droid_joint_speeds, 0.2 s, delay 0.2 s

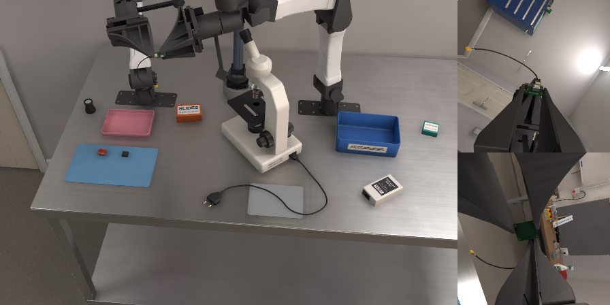R joints 15 -31 96 45 88 96, 346 -171 411, 90 28 -34, 35 -1 94, 3. L joints 57 4 78 16 75 -73, 342 -138 408, 30 -94 -15, 36 -3 93, 24. Camera 1343 130 1176, -67 -8 -74, -10 99 -2

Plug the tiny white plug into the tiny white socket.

[-0.01, -0.01, 0.00, -0.02, -0.03, 0.00, 0.98, 0.00, 0.00, -0.04, 0.04, 0.00, 0.00, 0.81]
